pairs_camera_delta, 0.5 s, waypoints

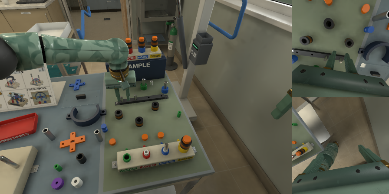R 397 46 357, 0 71 71, 100 6 -7, 110. L -95 3 599, 0 71 70, -99 8 -8, 28. Base. Head 5 45. Camera 1364, 0 -71 -71

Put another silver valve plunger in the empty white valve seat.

R: position x=+0 y=+0 z=+0 rotation rx=+0.0 ry=-0.3 rz=-0.2 | L: position x=-21 y=-18 z=+53 rotation rx=+0.4 ry=-2.5 rz=-2.5 | base forward=+0 left=+0 turn_left=+0.0
